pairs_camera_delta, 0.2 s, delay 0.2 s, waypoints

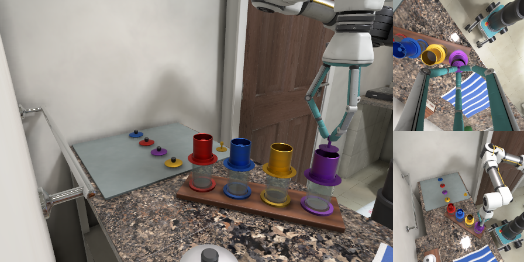R 287 7 546, -1 94 35, 83 20 -52, 7, tips 0 -10 199, 9 6 200, -8 5 199. Base. Camera 1310, 1 -94 -35

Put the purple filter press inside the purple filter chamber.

position x=-1 y=+27 z=+12 rotation rx=+0.6 ry=-0.4 rz=+0.3 grip=-7 thumb thumb_x=+0 thumb_y=+7 thumb_z=-2 index index_x=-10 index_y=-7 index_z=-4 middle middle_x=+8 middle_y=-5 middle_z=-3 | base forward=+0 left=+0 turn_left=+0.0
